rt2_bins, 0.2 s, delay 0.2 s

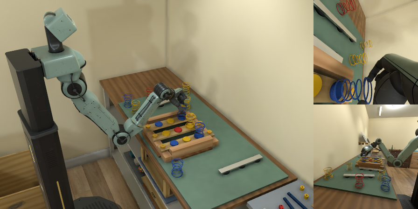R 687 -98 142, 51 -32 -80, 63 77 9, 32, tips 21 22 132, 21 92 136, 8 54 78, -13 50 70. Camera -312 -1288 1112, 48 71 -52, 83 -56 -1

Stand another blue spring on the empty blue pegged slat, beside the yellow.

0 128 128 123 128 128 128 218 128 128 128 128 128 128 128 128 128 128 128 128
